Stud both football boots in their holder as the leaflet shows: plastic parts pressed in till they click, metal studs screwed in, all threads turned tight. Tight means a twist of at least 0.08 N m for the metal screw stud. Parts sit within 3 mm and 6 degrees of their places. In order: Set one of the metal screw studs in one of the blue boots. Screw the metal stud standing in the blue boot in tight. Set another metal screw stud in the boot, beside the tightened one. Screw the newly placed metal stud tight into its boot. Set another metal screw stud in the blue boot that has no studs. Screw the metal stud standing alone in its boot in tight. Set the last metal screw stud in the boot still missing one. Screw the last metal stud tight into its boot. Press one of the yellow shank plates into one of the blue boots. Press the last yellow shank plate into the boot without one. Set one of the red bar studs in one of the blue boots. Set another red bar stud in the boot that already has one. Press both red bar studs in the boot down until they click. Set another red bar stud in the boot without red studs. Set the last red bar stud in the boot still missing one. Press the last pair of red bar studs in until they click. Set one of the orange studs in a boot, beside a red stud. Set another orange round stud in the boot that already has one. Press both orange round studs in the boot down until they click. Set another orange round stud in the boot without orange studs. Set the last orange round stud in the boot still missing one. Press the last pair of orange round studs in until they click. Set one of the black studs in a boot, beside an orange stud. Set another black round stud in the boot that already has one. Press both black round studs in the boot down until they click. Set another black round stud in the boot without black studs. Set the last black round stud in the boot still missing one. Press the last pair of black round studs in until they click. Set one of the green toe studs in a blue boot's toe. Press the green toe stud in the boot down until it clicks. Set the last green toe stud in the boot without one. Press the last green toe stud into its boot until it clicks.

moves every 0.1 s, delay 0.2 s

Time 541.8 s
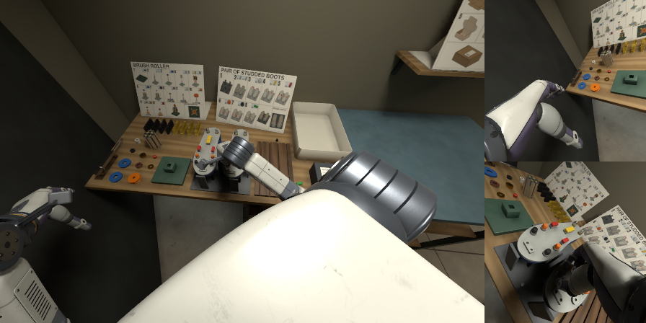C554 R482633343499600505462495592013t515527624i515567625m507543573r490540565l478540558e557631292 L389605286496598520568518429096t515512623i521394624m504394625r487393622l472396602e412626207 E460554

R519485521501491496500
R530491531502488495500l500499501
R539499539502485494500
R544506545503483493500
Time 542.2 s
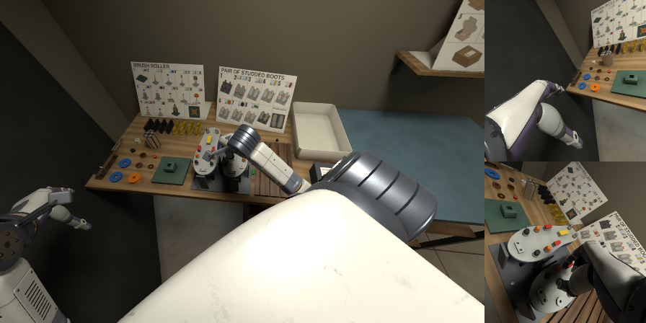C554 R487628349502600506454496589013t515527624i515567625m506543574r490540566l479540559e559629297 L389605286496598520568518429096t515512623i521394624m504394625r487393622l472396602e412626207 E460554

R546511547504482493500
R546515547504482494500
R546519546504483495500
R546522546505483495500
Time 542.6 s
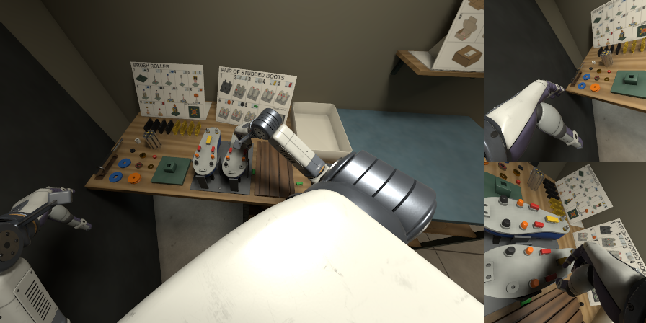C554 R504631366509599511435498576013t515527624i515567625m506543574r490540566l478539560e576620302 L389605286496598520568518429096t515512623i521394624m504394625r487393622l472396602e412626207 E460554

R545525545506483495500
R544527544506483495500e520480503
R543531542506483495500e513484505
R541536540506483495500
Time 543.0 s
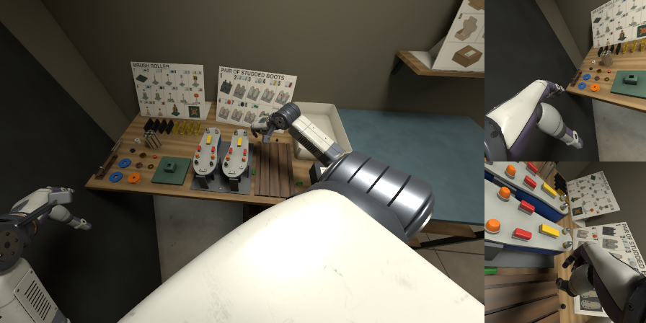C554 R522640384512597519419499558013t515527624i515567625m506543574r490540566l478539560e590609303 L389605286496598520568518429096t515512623i521394624m504394625r487393622l472396602e412626207 E460554

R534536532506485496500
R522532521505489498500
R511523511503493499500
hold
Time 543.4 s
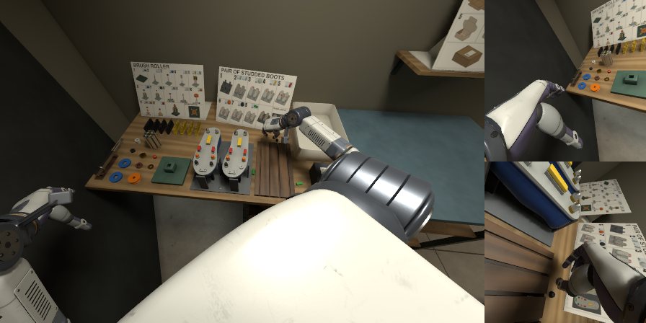C554 R537653398513595529408500540013t515527624i515567625m506543574r490540566l478539560e594604306 L389605286496598520568518429096t515512623i521394624m504394625r487393622l472396602e412626206 E460554

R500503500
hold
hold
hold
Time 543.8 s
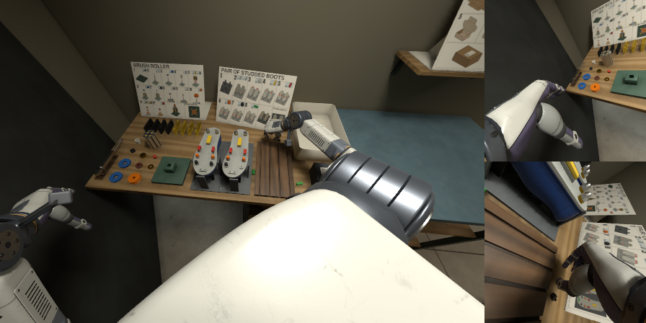C554 R539657400512594531407500536013t515527624i515567625m506543574r490540566l478539560e593604307 L389605286496598520568518429096t515512623i521394624m504394625r487393622l472396602e412626207 E460554

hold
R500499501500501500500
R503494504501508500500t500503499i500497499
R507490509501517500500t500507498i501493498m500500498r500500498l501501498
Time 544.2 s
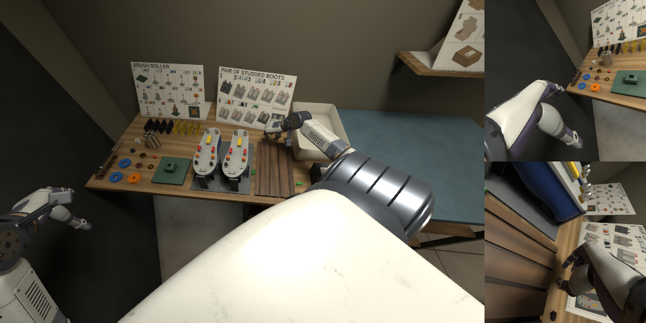C554 R539657400512594531407500536013t515527624i515567625m506543574r490540566l478539560e593604307 L389605286496598520568518429096t515512623i521394624m504394625r487393622l472396602e412626207 E460554

R514491515500529500500t500502500i500499500m500501500r501500500l501500500
R518495520500537500500t500504500i500497500m500500499r500500499l500500499e480520498
R520501523501541499500t501506499i501494499m500500497r500500497l500500497e470526500
R519506523501540499500t500496501i500502501m500500501r500500501l500500501
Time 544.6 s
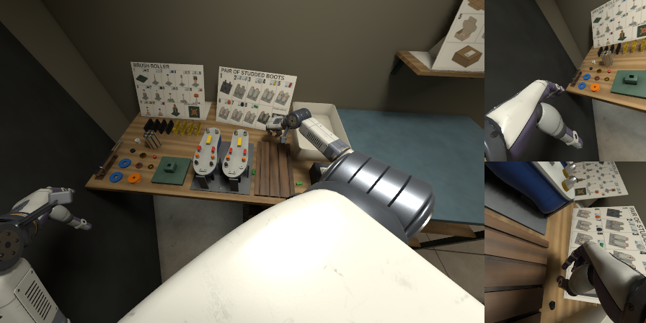C554 R544654405522594525424500565007t515531624i515564625m506543573r490540565l479539559e590608306 L389605286496598520568518429096t515512623i521394624m504394625r487393622l472396602e412626207 E460554

R515509518501534499500i499505501r500500502
R510510512501525499500r500500502l500500502
R505507505500514499500r500500501l500500501
R502503502
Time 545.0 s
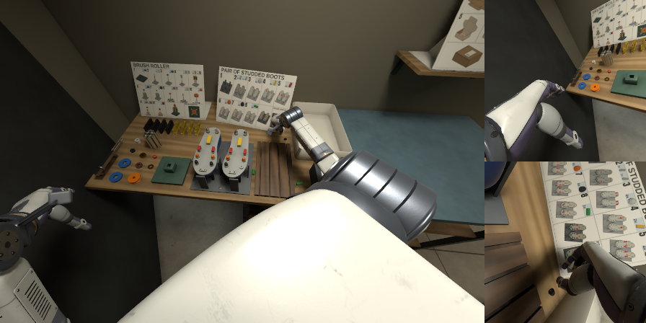C554 R550656411531594515458499591010t515529624i515565625m506543574r490540566l479539559e580615307 L389605286496598520568518429096t515512623i521394624m504394625r487393622l472396602e412626207 E460554

hold
hold
R509501496
R518502491
R524507489500501500500
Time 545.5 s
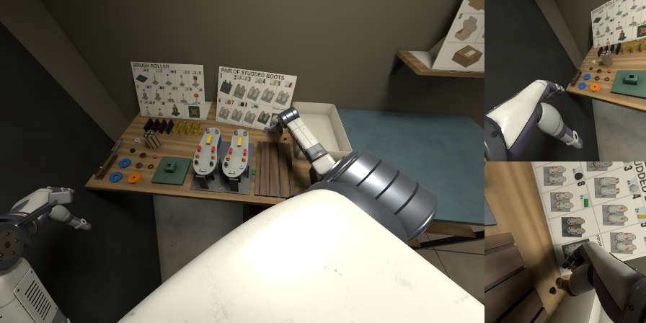C554 R551658412532594512466500594012t515528625i515566625m506544574r490540566l479539560e576617308 L389605286496598520568518429096t515512623i521394624m504394625r487393622l472396602e412626207 E460554

R522513490500502500500
R515517493
R507518497
R502515500
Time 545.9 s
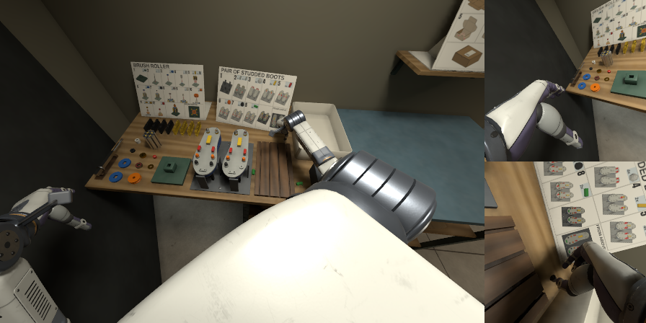C554 R558660409532594512467500594012t515528625i515566625m506544574r490540566l479539560e580616304 L389605286496598520568518429096t515512623i521394624m504394625r487393622l472396602e412626207 E460554

R500512500
R500507499
hold
hold
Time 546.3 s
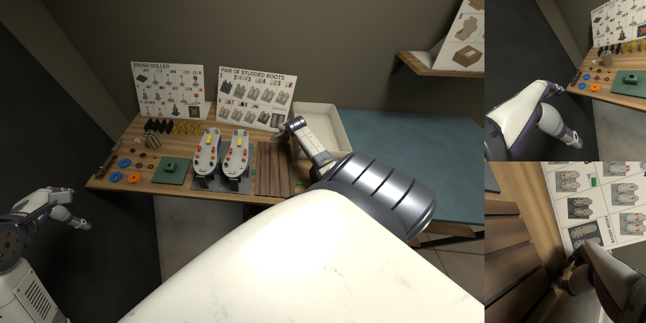C554 R560666408533594511467500594012t515527625i515566625m506544574r490540566l479539560e580617302 L389605286496598520568518429096t515512623i521394624m504394625r487393622l472396602e412626207 E460554

hold
Rt500506500i500495500
hold
hold
Rt501505500i501494500
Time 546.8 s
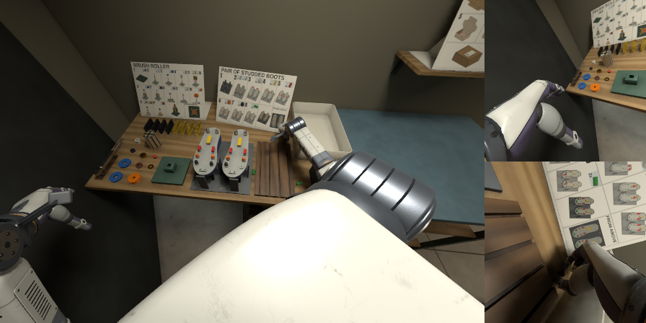C554 R560667408533594511467500594009t514530625i515564626m506544574r490540566l479539560e580618302 L389605286496598520568518429096t515512623i521394624m504394625r487393622l472396602e412626207 E460554

Rt501505500
Rt500505500i501494500
Rt500503498i501495498r500500499
Rt501507497i502491497m500500497r500500497l500500498
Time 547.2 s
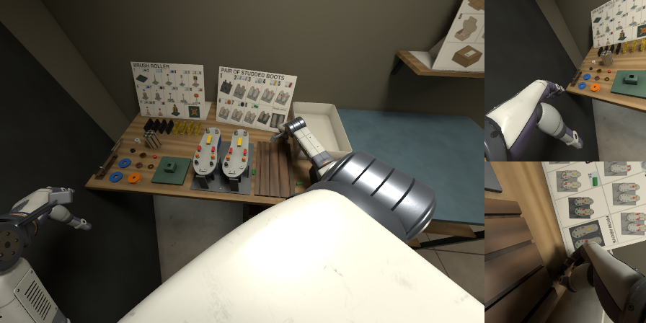C554 R560666408533594512467500594002t515535625i515561626m506544574r490540566l479539560e580618302 L389605286496598520568518429096t515512623i521394624m504394625r487393622l472396602e412626207 E460554

Rt501510496i502489496l501500497
Rm500500497r500500497
R500502500m500500497r500500497l501501497
Rm500500497r500500497
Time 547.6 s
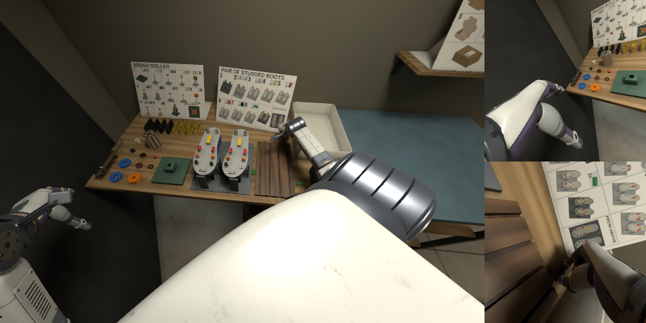C554 R560667408533594512467500594001t515535624i516559626m507544572r490540564l479539558e580618302 L389605286496598520568518429096t515512623i521394624m504394625r487393622l472396602e412626207 E460554

Rm500500497r500500497l500500498
Rm500500497r500500497l500500498
R500498500
R500493499m500500497r500501497l500501498
R499489498500499500500
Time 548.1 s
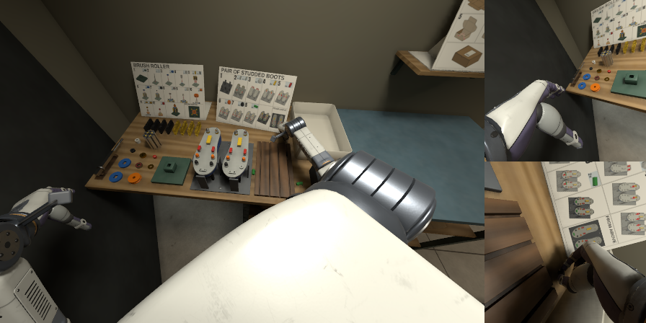C554 R560667408533594512467500594001t515535624i516559626m507544567r490540559l479540554e580618302 L389605286496598520568518429096t515512623i521394624m504394625r487393622l472396602e412626207 E460554

R497489495500496500500m500500497l500501498
R496491492500494500500m500501498r499501499
R495493490500492500500
R494494488500490500500
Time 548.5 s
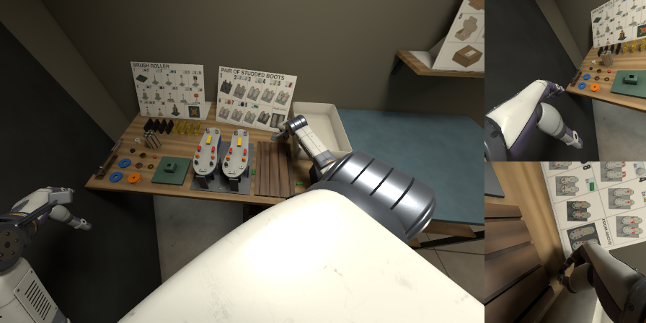C554 R559663406532594512464500593001t515535624i516559626m507544564r491541557l478541552e582617301 L389605286496598520568518429096t515512623i521394624m504394625r487393622l472396602e412626207 E460554

R492494485500489500500t502510497m500500499r500502499l500501499
R490494481500488500500
R488495478500486500500
R488495477499485500500
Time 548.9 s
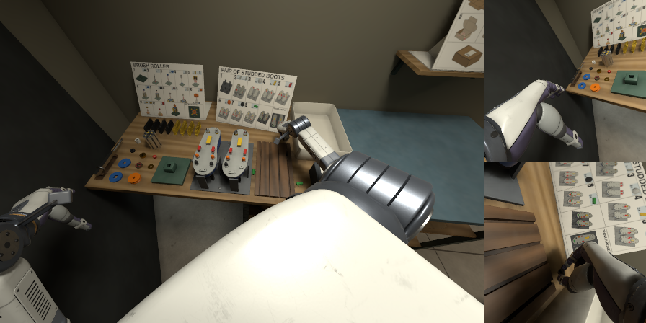C554 R557661401531594517452500588002t515535624i516559626m507545563r490542556l478542551e587615298 L389605286496598520568518429096t515512623i521394624m504394625r487393622l472396602e412626207 E460554

R487495476499484501500
R487496475499484501500
R487497475500484501500
R487497475500485500500
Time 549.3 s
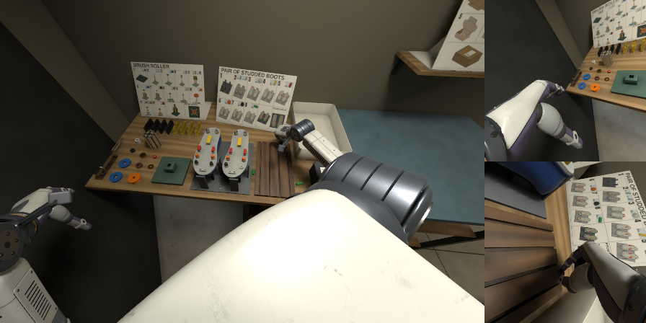C554 R551658392526594522435500576002t515535624i516559626m507545563r490543556l478542550e594611293 L389605286496598520568518429096t515512623i521394624m504394625r487393622l472396602e412626207 E460554

R486498475500485500500
R486499475499484500500
R487499475499484500500
R487499475500484500500
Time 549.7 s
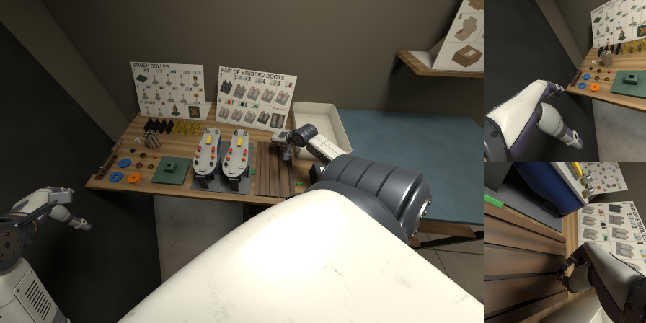C554 R546657383521594528421500561002t515535624i516559626m507545563r490543556l478542550e600606289 L389605286496598520568518429096t515512623i521394624m504394625r487393622l472396602e412626207 E460554

R488500475500485501500
R488500477500485501500
R488501478499485500500
R489502480499486500500
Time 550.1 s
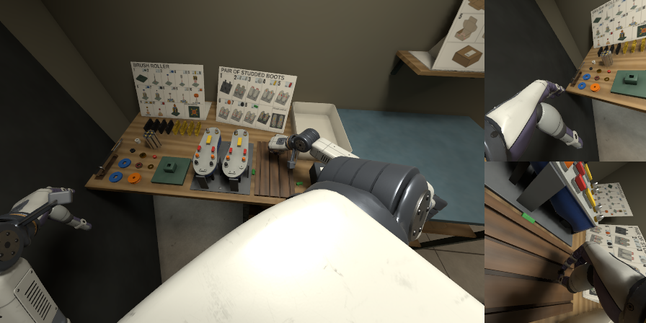C554 R541657373515594532410500543002t515535624i516559626m507545563r490543556l478542550e606600287 L389605286496598520568518429096t515512623i521394624m504394625r487393622l472396602e412626207 E460554

R490501482499487500500
R492502485500489500500
R494502487500490500500
R495503489500492500500e503495501
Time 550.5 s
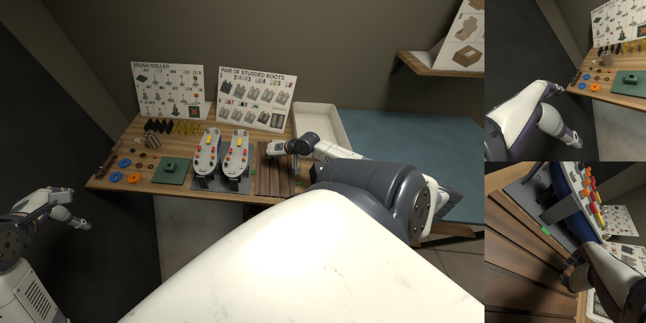C554 R536657366509594533403500525002t515535624i516559626m507545563r490543556l478542550e609594287 L389605286496598520568518429096t515512623i521394624m504394625r487393622l472396602e412626207 E460554

R496502492500493501500e502495502
R496503494499493501500e501496503
R498505495499494500500e501495505
R498508496500496500500e500498504
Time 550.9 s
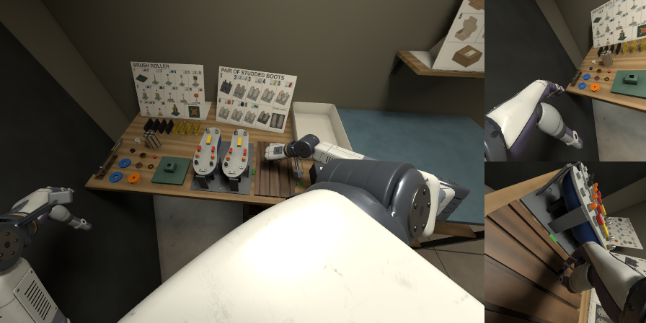C554 R534658362505594534401500515002t515535624i516559626m507545563r490543556l478542550e611592288 L389605286496598520568518429096t515512623i521394624m504394625r487393622l472396602e412626207 E460554

R499511498e499502502
R500510500500499500500
hold
hold
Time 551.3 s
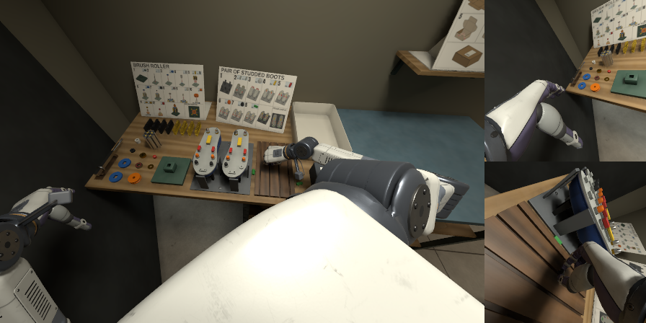C554 R533662361503594534400500510002t515535624i516559626m507545563r490543556l478542550e611591290 L389605286496598520568518429096t515512623i521394624m504394625r487393622l472396602e412626207 E460554

hold
Rt501505499i501495499
Rt500499500i500499500
Rt500498500i500502500
Rt500496500i499504500
